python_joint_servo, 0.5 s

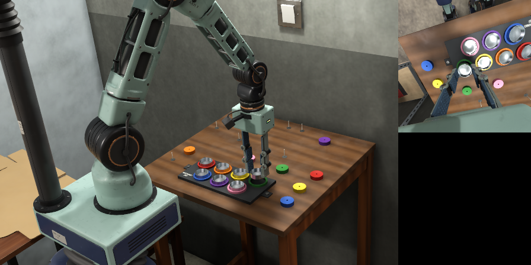R joints 19 23 5 124 -4 33 -11, 410 -99 60, 0 0 -100, 0 100 0, 39. Torso joints 341. Base. Camera -661 -924 882, 64 61 -46, 65 -76 -11
arm.servo_j([0.326, 0.406, 0.083, 2.157, -0.062, 0.583, -0.200])
arm.gripper.move(0.039)
torso.move(0.341)
base.move(0.000, 0.000, 0.000)

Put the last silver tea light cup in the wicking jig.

arm.servo_j([0.322, 0.452, 0.077, 2.161, -0.069, 0.533, -0.195])
arm.gripper.move(0.038)
